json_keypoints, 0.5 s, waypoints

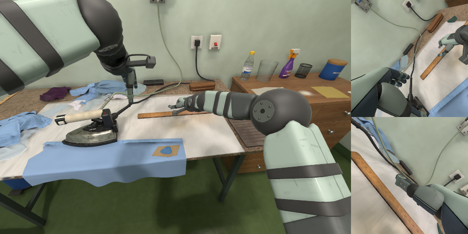R 721 -111 930, 29 10 -95, 95 11 30, 25, tips 70 56 72, 19 95 102, 3 93 104, -10 84 100. L 558 73 1137, 0 0 -100, -100 0 0, 81, tips 13 10 103, 18 -89 104, 3 -89 105, -11 -90 102. Camera 140 -11 1365, 77 -10 -63, -12 -99 0
{"right": {"points": [686.9, -122.1, 1044.0, 700.1, -113.1, 923.0, 742.7, -108.2, 936.3], "thumb": [70.1, 56.3, 72.4], "index": [18.6, 94.7, 101.9], "middle": [3.4, 93.0, 103.9], "ring": [-10.5, 84.5, 100.2]}, "left": {"points": [558.4, 73.3, 1256.9, 508.0, 73.5, 1137.0, 608.6, 73.4, 1136.8], "thumb": [12.6, 10.3, 103.3], "index": [17.7, -89.0, 104.3], "middle": [3.4, -89.5, 105.3], "ring": [-10.6, -90.1, 102.1]}}

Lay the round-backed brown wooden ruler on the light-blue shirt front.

{"right": {"points": [727.8, -146.6, 1018.5, 751.6, -134.5, 899.4, 792.6, -134.6, 915.8], "thumb": [73.9, 61.0, 63.2], "index": [18.0, 96.3, 101.1], "middle": [3.4, 98.0, 103.9], "ring": [-11.5, 93.6, 100.6]}, "left": {"points": [558.2, 73.9, 1256.9, 507.8, 74.0, 1136.9, 608.4, 74.0, 1136.8]}}
